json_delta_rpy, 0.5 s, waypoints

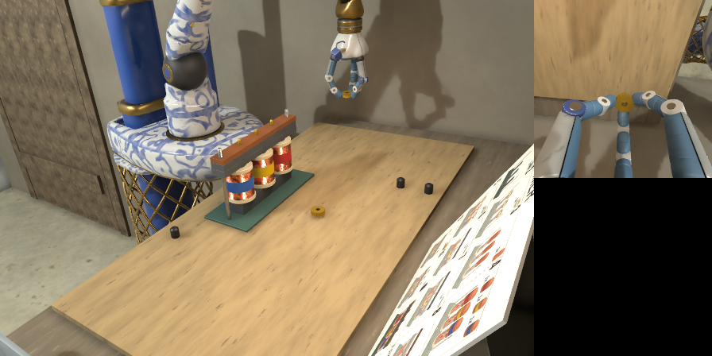R 372 272 143, -1 0 -100, -97 23 1, 20, tips 0 -18 146, 20 11 146, -10 7 145. Base. Camera 1045 -654 498, -66 60 -46, 70 71 -9

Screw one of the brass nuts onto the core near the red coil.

{"arm": {"position": {"x": -4.3, "y": 73.3, "z": -90.7}, "rotation": {"roll": 0.3, "pitch": -0.4, "yaw": 6.3}, "grip": 0.03, "thumb": {"thumb_x": 2.0, "thumb_y": 18.0, "thumb_z": -9.0}, "index": {"index_x": -23.3, "index_y": -20.9, "index_z": -18.1}, "middle": {"middle_x": 7.4, "middle_y": -3.0, "middle_z": -3.3}}, "base": {"forward": 0.0, "left": 0.1, "turn_left": 0.0}}
